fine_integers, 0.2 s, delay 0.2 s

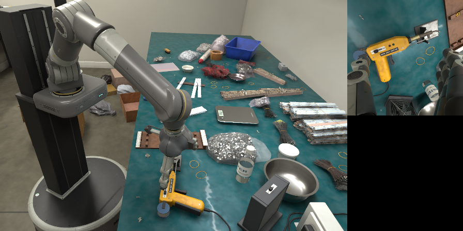R 674 -122 134, -3 25 -97, 1 97 25, 152, tips 0 -92 176, 30 90 178, 0 90 178, -30 90 178. Base. Camera 915 -699 727, -35 77 -54, 90 44 5
67354,-12151,13425,-105,-30866,-3991,15230,0,-9240,17603,3034,9023,17819,0,9023,17819,-3034,9024,17819,0,0,0

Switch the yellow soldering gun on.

67417,-12004,11513,-105,-30865,-3991,15230,0,-9233,17606,3034,9012,17824,0,9011,17824,-3034,9011,17824,0,0,0
